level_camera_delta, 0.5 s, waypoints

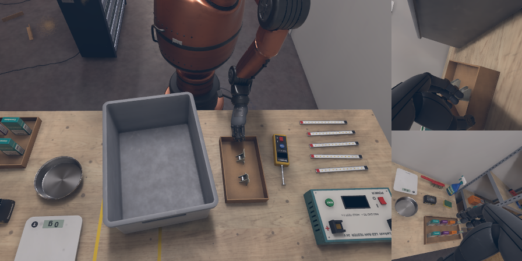R -325 281 587, 0 100 0, -68 0 -74, 81, tips 13 -10 103, 18 89 104, 3 90 105, -11 90 102. L 196 783 470, 27 92 -29, 27 22 94, 30, tips 13 -18 104, 18 -60 105, 3 -60 105, -10 -61 102. Camera 1734, 4 85 53, 100 -5 0

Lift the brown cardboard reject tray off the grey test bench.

R500500500 L501533500500500500482t500491500i500509500m500511500r500510500
